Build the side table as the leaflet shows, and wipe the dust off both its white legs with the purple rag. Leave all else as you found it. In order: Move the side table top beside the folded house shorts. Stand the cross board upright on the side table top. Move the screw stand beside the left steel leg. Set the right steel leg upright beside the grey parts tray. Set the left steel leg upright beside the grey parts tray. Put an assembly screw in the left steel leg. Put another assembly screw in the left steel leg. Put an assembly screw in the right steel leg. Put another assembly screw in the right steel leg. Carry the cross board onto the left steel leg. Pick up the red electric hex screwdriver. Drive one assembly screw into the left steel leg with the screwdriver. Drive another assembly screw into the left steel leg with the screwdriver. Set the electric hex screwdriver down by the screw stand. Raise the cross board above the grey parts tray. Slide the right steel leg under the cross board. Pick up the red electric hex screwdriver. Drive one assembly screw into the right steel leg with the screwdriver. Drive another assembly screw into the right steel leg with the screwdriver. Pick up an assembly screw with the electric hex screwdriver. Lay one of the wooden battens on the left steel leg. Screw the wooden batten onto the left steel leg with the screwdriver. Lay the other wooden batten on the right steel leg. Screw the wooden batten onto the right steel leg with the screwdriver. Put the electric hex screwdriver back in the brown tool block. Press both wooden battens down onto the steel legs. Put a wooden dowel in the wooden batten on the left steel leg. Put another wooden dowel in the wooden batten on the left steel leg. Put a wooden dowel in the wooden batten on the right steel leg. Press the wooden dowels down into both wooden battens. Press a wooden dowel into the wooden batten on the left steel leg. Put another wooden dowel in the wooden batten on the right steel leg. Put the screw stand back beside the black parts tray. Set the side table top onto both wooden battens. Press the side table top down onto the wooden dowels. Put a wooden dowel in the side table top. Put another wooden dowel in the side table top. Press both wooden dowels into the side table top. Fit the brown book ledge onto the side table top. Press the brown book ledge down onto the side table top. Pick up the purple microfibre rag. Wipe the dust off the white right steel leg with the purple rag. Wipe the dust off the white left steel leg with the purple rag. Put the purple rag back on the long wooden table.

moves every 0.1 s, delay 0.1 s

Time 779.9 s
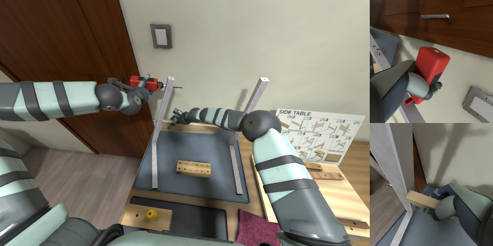C548 R478636366428563472489530595013t509529603i519550606m505557607r491561602e552564303 L463569378531466589523412458010t519473601i519448604m504454601r491445601e409532284 E506548

hold
hold
Rt516543470i498471483m500471485
hold
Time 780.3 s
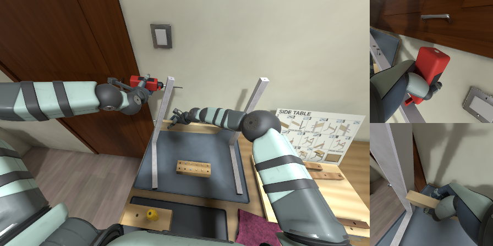C548 R478636366428563472489530595013t509528603i518550605m505557607r491561602e551564303 L463569378531466589523412458010t518473601i519448604m504454601r491445601e409532285 E506548

hold
R501502500492496500500
hold
hold
